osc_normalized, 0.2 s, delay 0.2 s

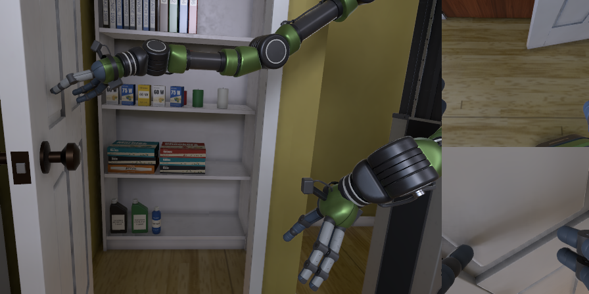R 941 -215 1195, 82 -29 -50, -43 -88 -20, 80, tips 0 -49 146, 12 47 147, -12 47 147. L 533 239 945, 52 -14 -84, -33 -94 -4, 126, tips 0 75 145, 12 -74 147, -12 -74 147. Camera 864 668 1262, -35 -91 -23, -94 35 5

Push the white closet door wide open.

[0.075, 0.003, 0.099, -0.003, -0.012, -0.006, -0.25, 0.000, 0.000, 0.000, 0.000, 0.000, 0.000, 0.000, 0.000, 0.000, 0.000, 0.000, 0.000, 0.000, 0.000, 0.000, -1.00, 0.000, 0.000, 0.000, 0.000, 0.000, 0.000, 0.000, 0.000, 0.000]
